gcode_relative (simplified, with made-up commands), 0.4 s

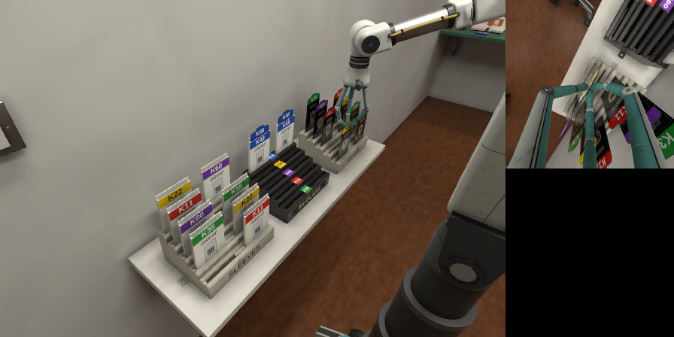R 418 -485 178, -3 0 -100, 100 0 -3, 4, tips 0 -10 200, 8 4 199, -5 3 200. Base. Camera 65 448 698, 51 -61 -60, -76 -65 0

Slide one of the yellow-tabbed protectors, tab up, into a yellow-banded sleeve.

G91 G1 X0.3 Y-0.4 Z6.9 A0.0 B0.0 C0.0 S6.0
M100 (thumb) 0.0 15.2 -5.0
M100 (index) -18.8 -10.3 -7.6
M100 (middle) 15.3 -8.6 -7.9
